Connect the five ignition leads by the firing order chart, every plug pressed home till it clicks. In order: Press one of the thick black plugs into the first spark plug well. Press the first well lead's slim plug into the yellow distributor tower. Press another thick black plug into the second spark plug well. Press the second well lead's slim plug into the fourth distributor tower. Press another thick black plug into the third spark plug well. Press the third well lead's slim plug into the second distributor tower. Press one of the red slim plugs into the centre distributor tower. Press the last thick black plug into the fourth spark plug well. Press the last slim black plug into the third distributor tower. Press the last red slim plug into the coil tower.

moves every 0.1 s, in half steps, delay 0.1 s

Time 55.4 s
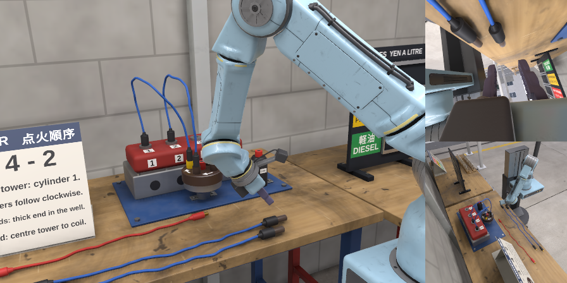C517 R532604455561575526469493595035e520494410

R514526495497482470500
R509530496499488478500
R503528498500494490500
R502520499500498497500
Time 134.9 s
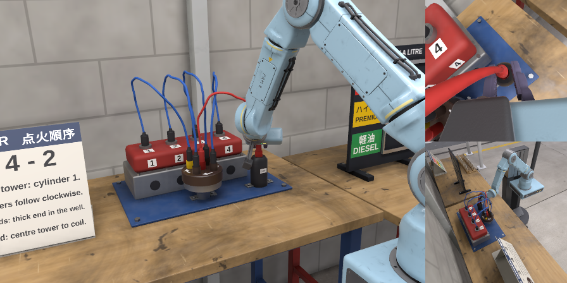C517 R529588523510562578599500487024e551489445

R497472460496498501526
R505464441486494505500
R513458422476492511536e557436446
R525458413468490514500e569434442
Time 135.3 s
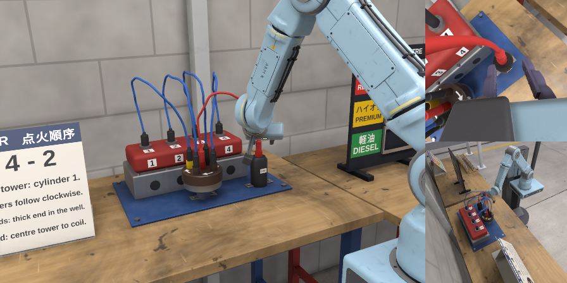C517 R529581511506568573599502490055e558478436

R530464414464490512500e572440443
R527468424472492509500e564454449
R524474439479496506500e552468456
R516482455485498504500
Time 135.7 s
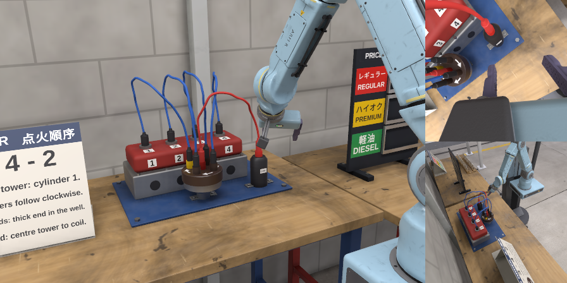C517 R535573494496582557600508495072e571467424

R511488472490498503500
R508494487
R502500496
hold
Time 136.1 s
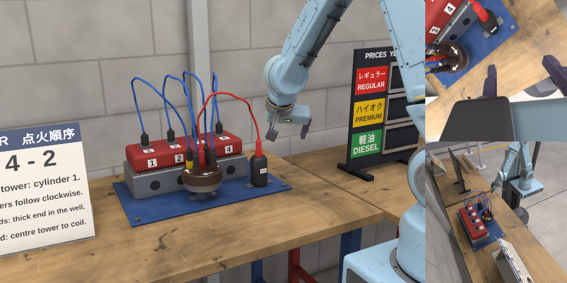C517 R538571489494585552599509495072e575466421

hold
hold
hold
hold
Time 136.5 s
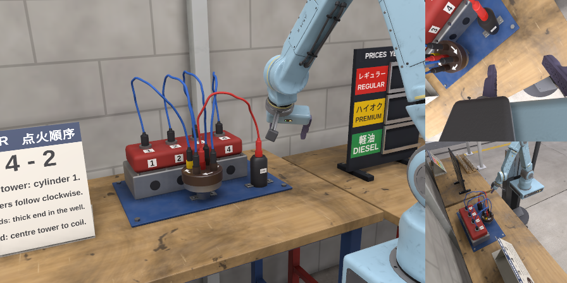C517 R537571489494585552599509495072e575466421

hold
hold
hold
hold
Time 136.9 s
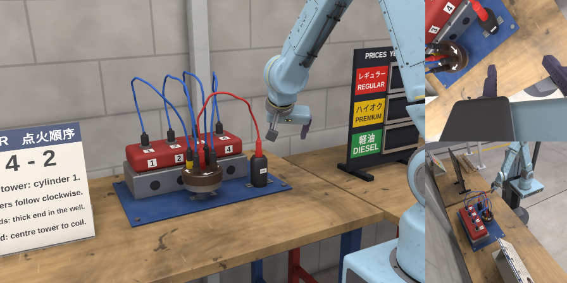C517 R537571489494585552599509495072e575466421

done
